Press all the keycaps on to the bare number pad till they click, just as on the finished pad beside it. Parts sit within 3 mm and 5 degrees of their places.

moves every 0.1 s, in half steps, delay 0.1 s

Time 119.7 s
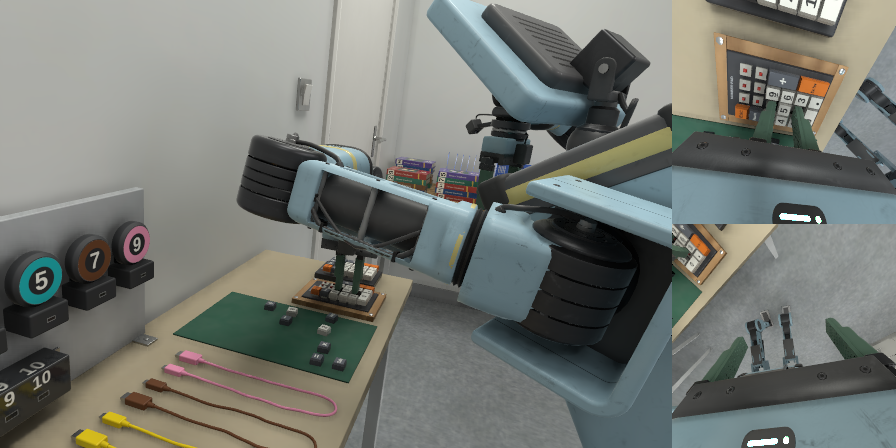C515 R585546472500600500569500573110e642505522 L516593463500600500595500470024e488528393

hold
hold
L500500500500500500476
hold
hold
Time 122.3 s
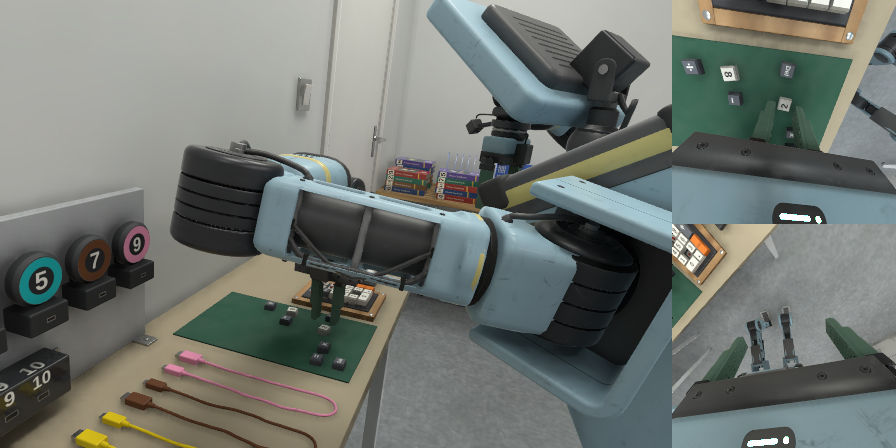C515 R585546472500600500569500573110e642505522 L507595431500600500592500460025e479527360

hold
L500512500
L500522500
L500522500
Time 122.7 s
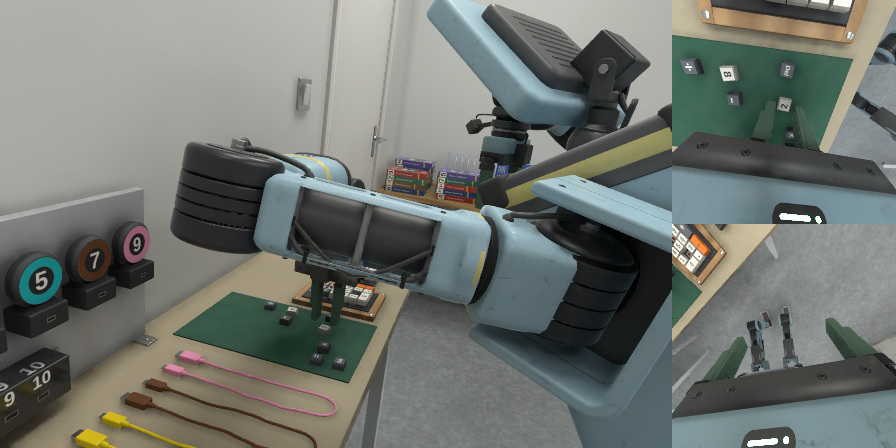C515 R585546472500600500569500573110e642505522 L507595431500600500592500460025e479527360

L499514502
hold
L500502500
L500500500500500500475
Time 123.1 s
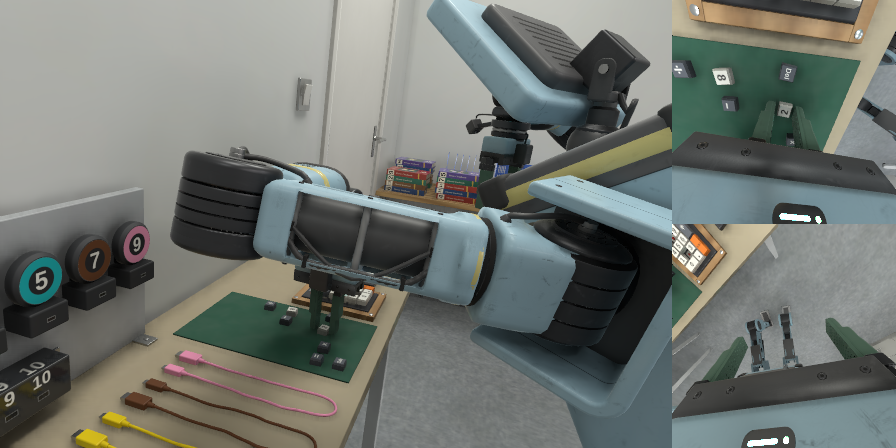C515 R585546472500600500569500573110e642505522 L507599431500600500592500460025e479529361

hold
hold
hold
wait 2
L503486503
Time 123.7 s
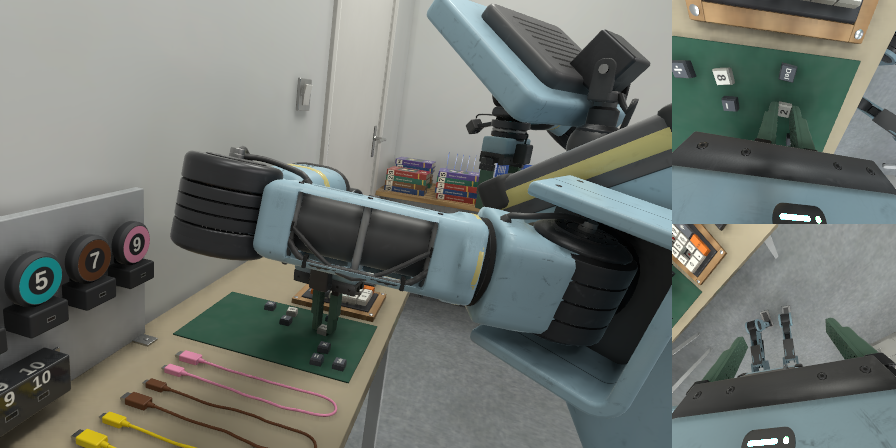C515 R585546472500600500569500573110e642505522 L507599431500600500592500460017e479529361

L506470511
L516462533500496500500
L528466560500494500500
L541474590500492500500e523482597
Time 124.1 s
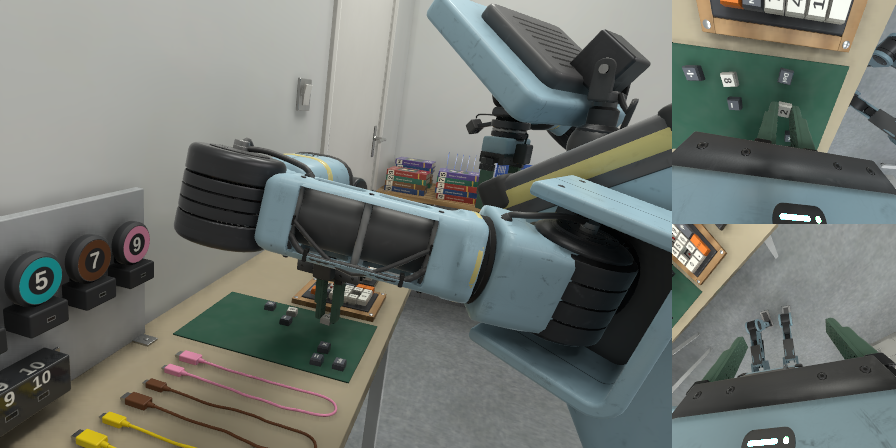C515 R585546472500600501569499573110e642505522 L508594434500600500592500461017e479527364

L550486605500490500500e532484610
L547496597502490501500
L538504578502492501500
L521508551502494501500
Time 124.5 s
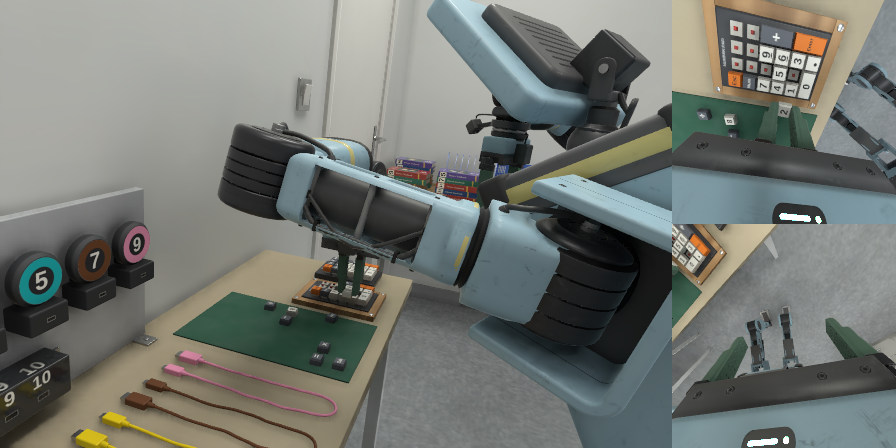C515 R585546472500600500569499573110e642505522 L518590455500600499595500467017e486524386

L512508527
L504504511
hold
L500500500
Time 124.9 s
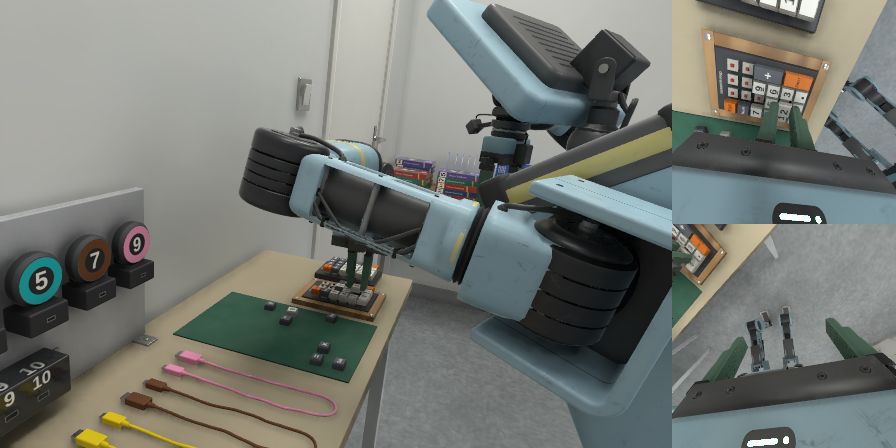C515 R585546472500600500569499573110e642505522 L521591462499600500595501470017e489525393

hold
L500502500
L500506500
L500512500
L500510500
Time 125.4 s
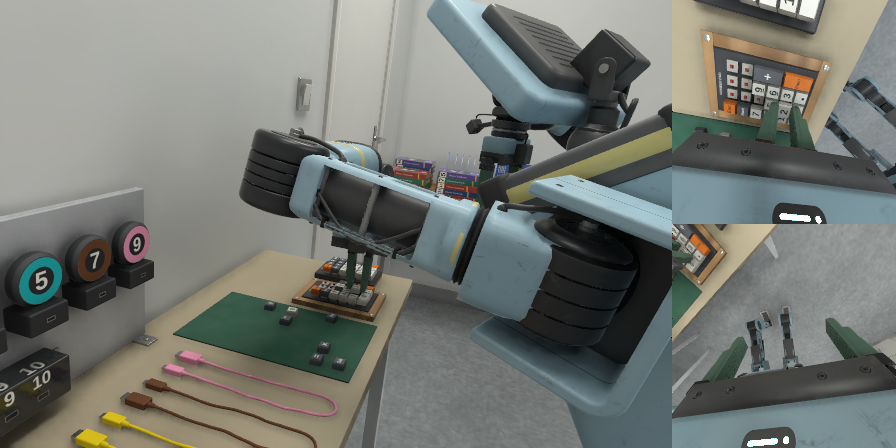C515 R585546472500600500569500573110e642505522 L521592462499600500595501470017e489526393

L500506500
L500504500
hold
hold
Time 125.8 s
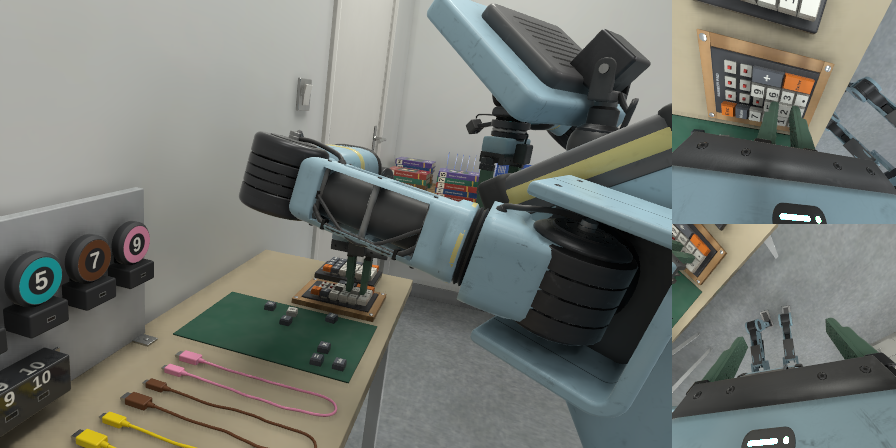C515 R585546472500600500569500573110e642505522 L521594462499600500595501470017e489527394

hold
L500500500500500500510
L500500500500500500507
hold
hold
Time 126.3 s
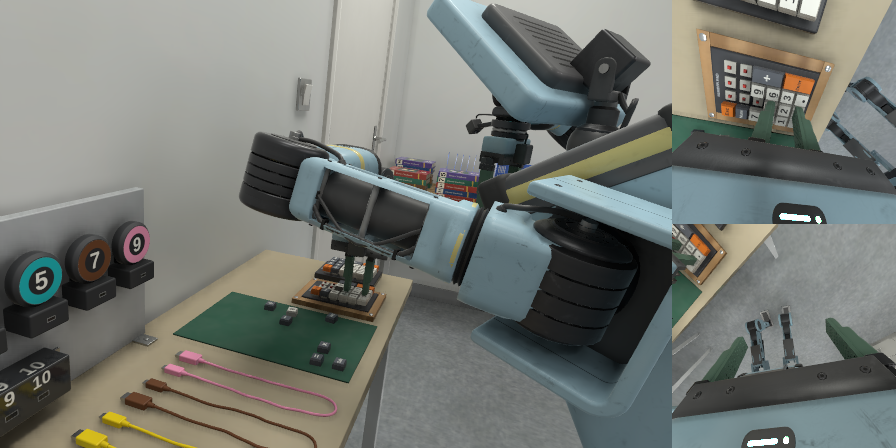C515 R585546472500600500569500573110e642505522 L521594462499600500595501470024e489527394

L500498500
L501494498
L500492500
hold
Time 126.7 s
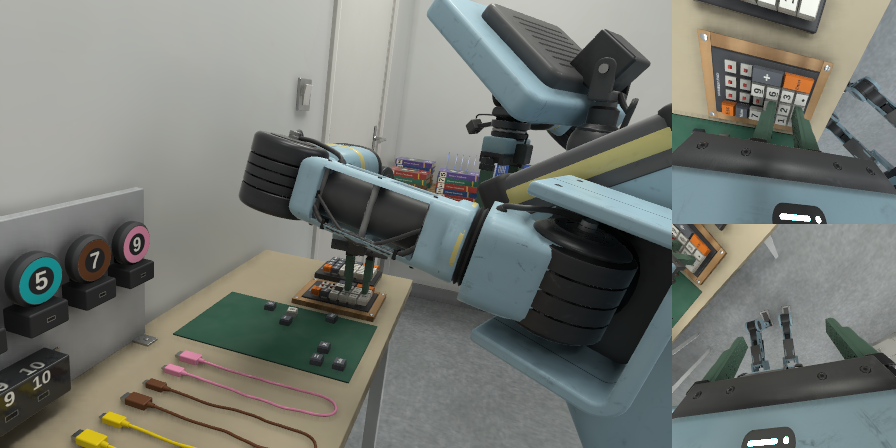C515 R585546472500600500569500573110e642505522 L521593462499600500595501470024e489526393

L500500500
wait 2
L500500500498500499476
hold
L500500500
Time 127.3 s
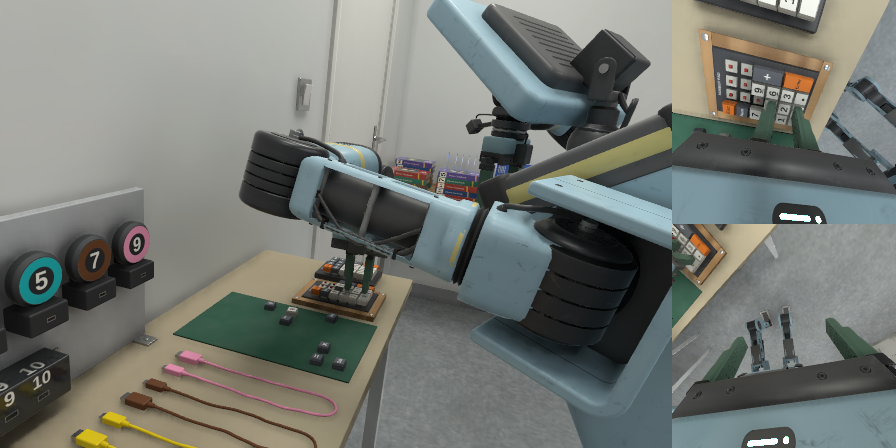C515 R585546472500600500569500573110e642505522 L521593462500600500595500470024e489526394

hold
hold
hold
L500506500
L500516500
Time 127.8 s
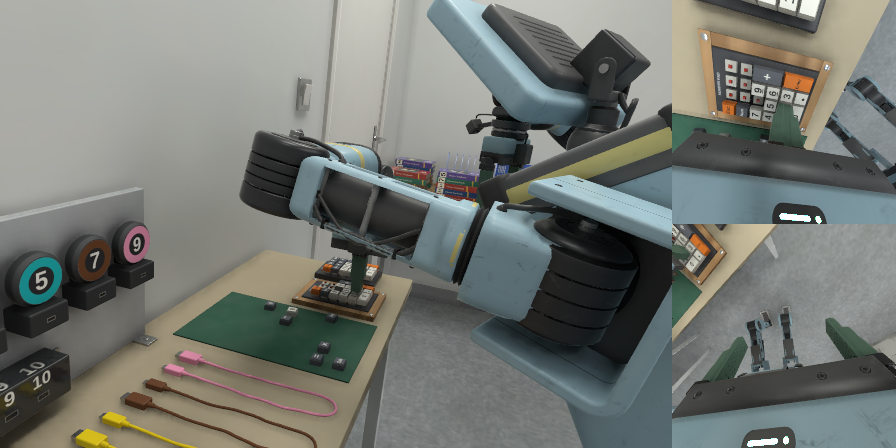C515 R585546472500600500569500573110e642505522 L521593462500600499595500470000e489526394

L500524500
L501530498
L499536497
hold
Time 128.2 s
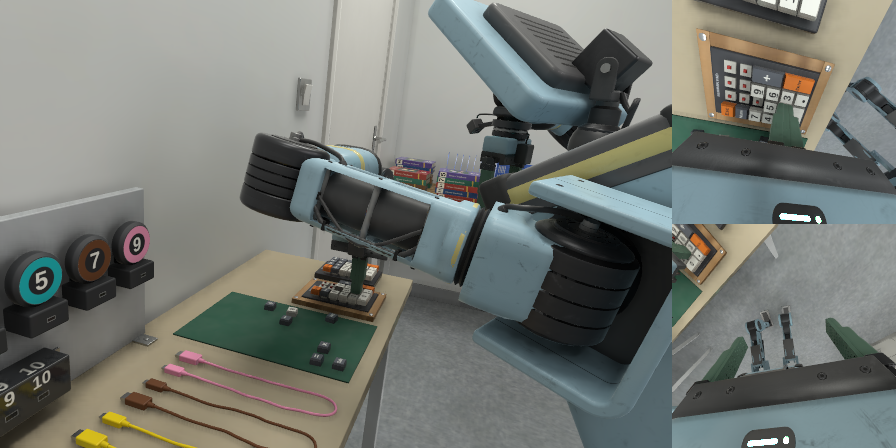C515 R585546471500600501569499573110e642505522 L521594462499600500595501470000e489527394

hold
L499514497
L497494497498496499525
L488486488500482500500
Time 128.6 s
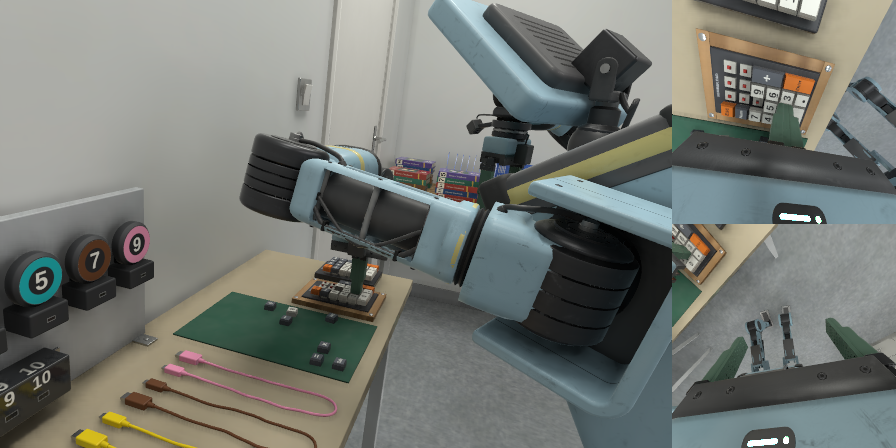C515 R585546472500600500569500573110e642505522 L521594462500600500595500470000e489527394

L475482478500464500500e486484472
L456486465500438500500e483480455
L441490456500416500500
L431494448500402500500
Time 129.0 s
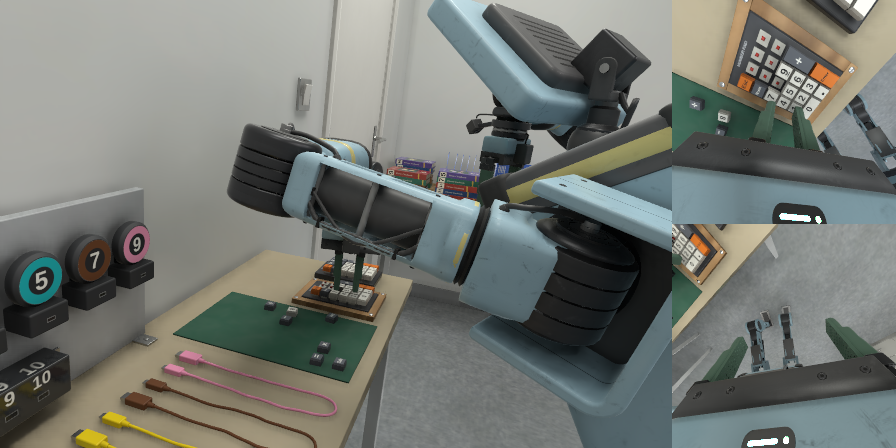C515 R585546472500600500569500573110e642505522 L514591456500600500600500505025e486524388

L428496444500398500500
L427502442500398500500
L428506444500398500500e485496430
L440512454500412500500e491494446
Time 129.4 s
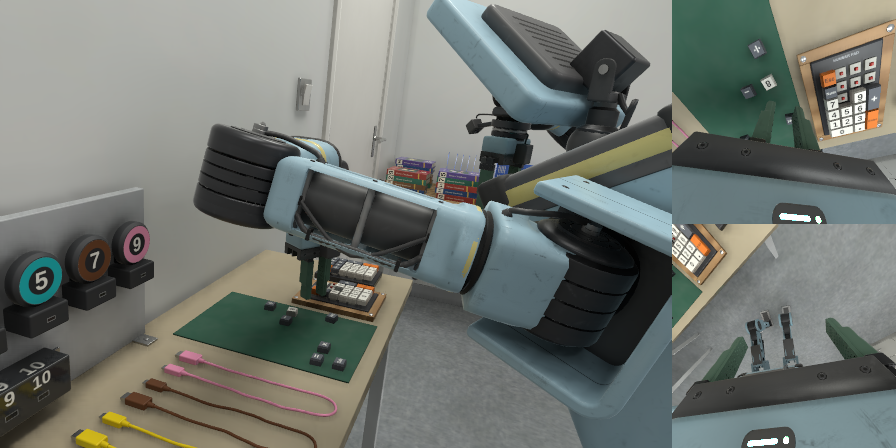C515 R585546472500600500569500573110e642505522 L498590444500600500569500573025e481524372

L453516464500430500500e494504460
L469520476497454501500
L482518486497474501500
L492508494
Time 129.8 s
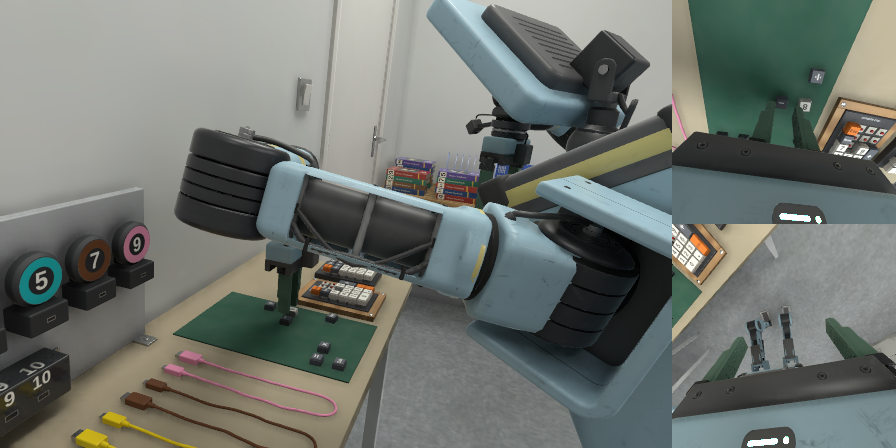C515 R585546472500600500569500573110e642505522 L489594437500600500529500596025e479524363

L498502499500498500500
L500500500
hold
L500502500
L500510500
L502520501
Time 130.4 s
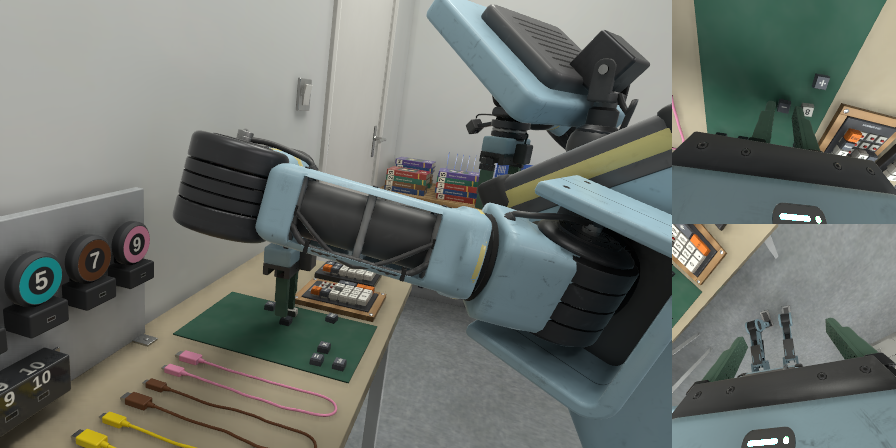C515 R585546472500600500569500573110e642505522 L489595436500600499527500596025e479525362

L502522501
L500516500
hold
hold
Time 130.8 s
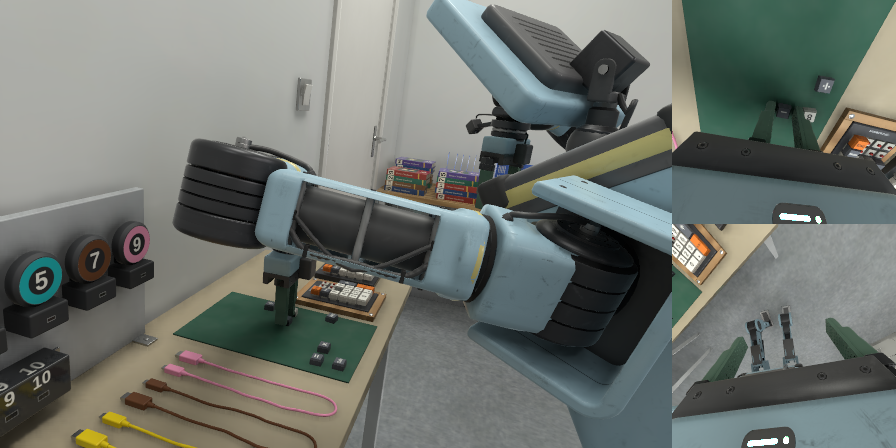C515 R585546472500600500569500573110e642505522 L489599436500600499527501596025e479527362

L500500500502500501475
hold
hold
hold
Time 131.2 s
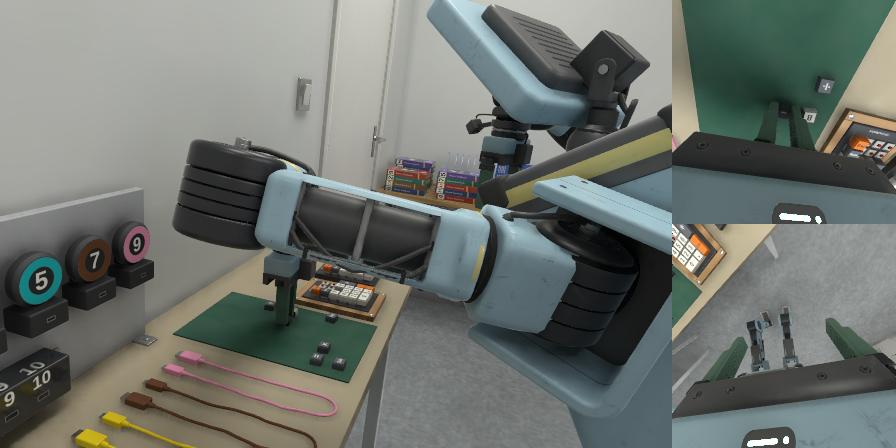C515 R585546472500600500569500573110e642505522 L489599436500600500527500596017e479527362

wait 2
L501484503
L504470511
L517464531
L530466555
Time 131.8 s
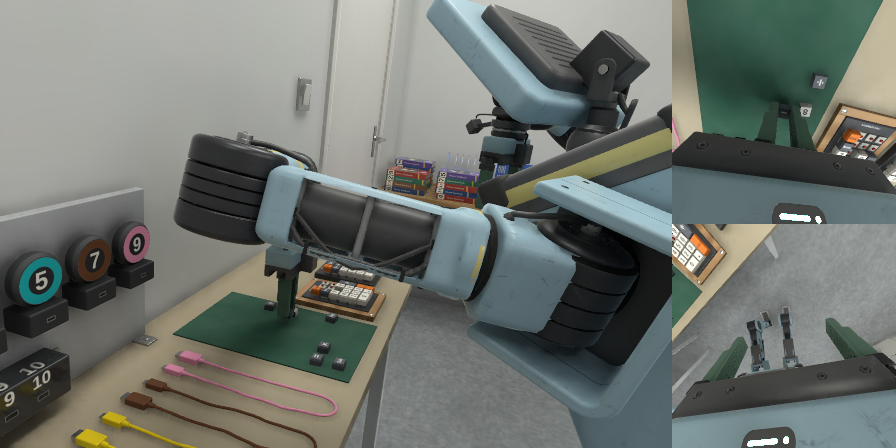C515 R585546472500600500569499573110e642505522 L489595438500600500527500596017e479526362

L542474578498502499500e519482581
L550482594500504500500e528486600
L555492603e536494606
L556500601500502500500
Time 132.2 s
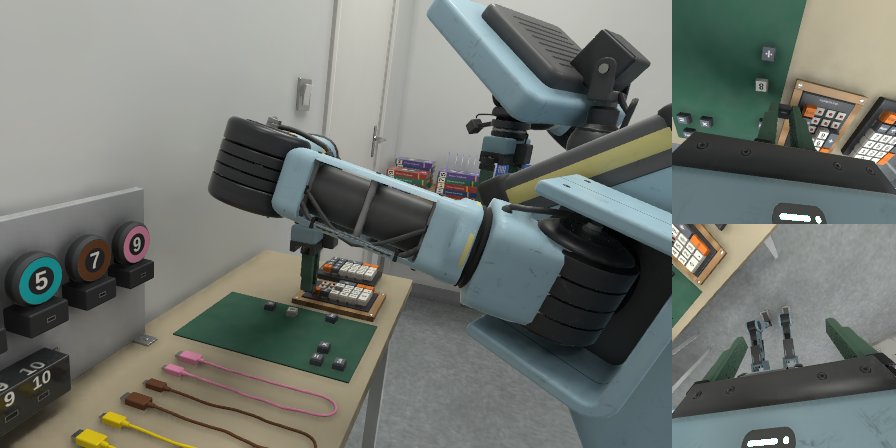C515 R585546472500600501569499573110e642505522 L499589456500600500528500596017e483522379

L547506586
L537506569502502501500
L525508544
L513506525
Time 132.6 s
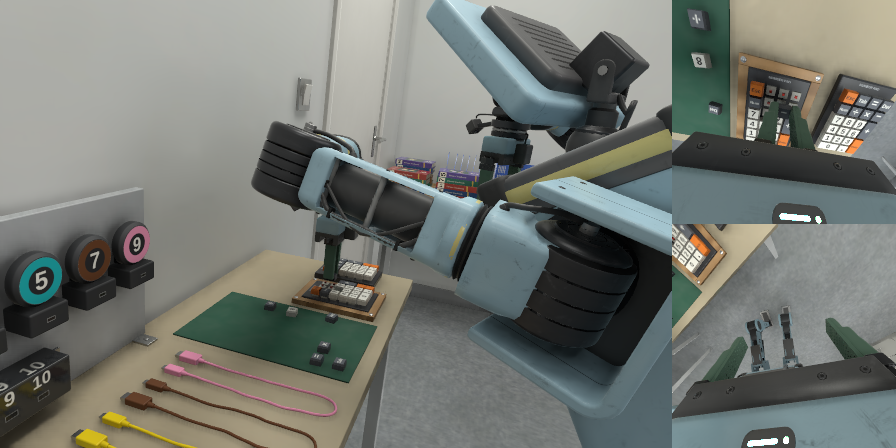C515 R585546472500600501569499573110e642505522 L509591473500600499530501596017e492524398

L504504511
L501502503
hold
hold
L500510500
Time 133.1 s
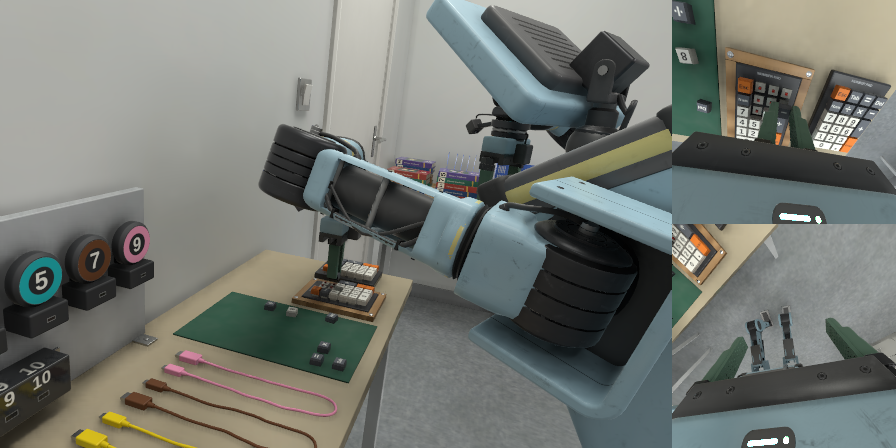C515 R585546472500600500569499573110e642505522 L510591476500600500529500596017e494525401

L500520500
L500518500
L498510499
hold
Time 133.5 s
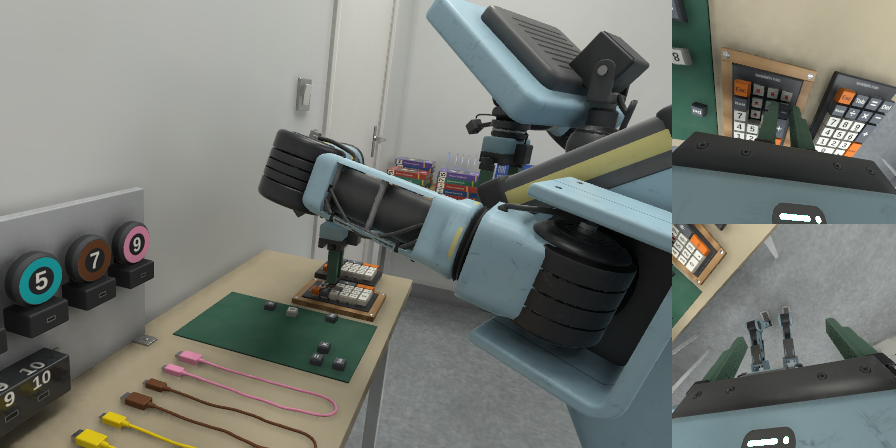C515 R585546472500600500569500573110e642505522 L510594476500600500529500596017e494526402

L500502500
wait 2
L500502500500500500510
L500502500500500500507
L500500500
